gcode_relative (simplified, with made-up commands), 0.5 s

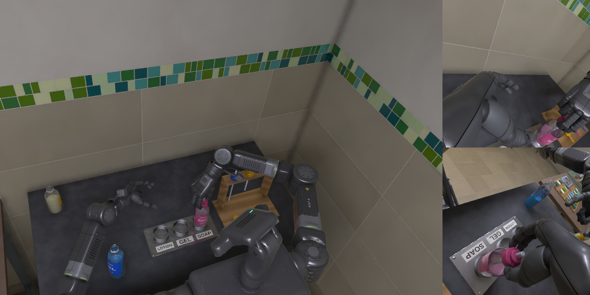R 450 -78 158, 0 -2 -100, -39 92 -2, 31, tips 15 20 125, 24 66 126, 7 65 125, -10 43 56, -22 42 51. L 495 115 227, -12 -87 -48, -99 14 -1, 80, tips 15 1 124, 24 -94 126, 6 -94 125, -10 -40 66, -21 -39 59. Base. Camera -320 355 1382, 60 -36 -71, -39 -91 13

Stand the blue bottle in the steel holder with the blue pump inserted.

T1 G91 G1 X2.2 Y-6.9 Z60.0 A-0.1 B0.0 C-1.5 S50.7
T1 M100 (thumb) 0.0 -7.4 0.2
T1 M100 (index) -0.7 11.8 0.1
T1 M100 (middle) 0.3 12.2 0.1
T1 M100 (ring) 0.1 -2.5 4.6
T1 M100 (little) -0.4 -2.2 4.0
T2 G91 G1 X-18.5 Y111.6 Z-9.6 A1.5 B-0.3 C-15.2 S79.9
